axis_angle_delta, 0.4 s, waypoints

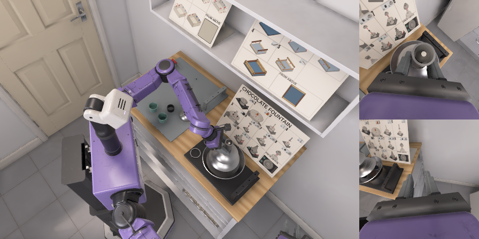R 660 -404 255, 55 65 -53, 76 -65 0, 31. L 529 -23 235, 59 -28 -75, -43 -90 0, 43. Base. Camera 200 -490 1325, 12 52 -85, 98 -22 0

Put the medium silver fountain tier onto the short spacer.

right position: 0.0 0.0 0.0
left position: 0.0 0.0 -0.3; rotation: 0.99 -0.12 0.12 0.3; gripper: 3.3
base: 0.0 0.0 0.0
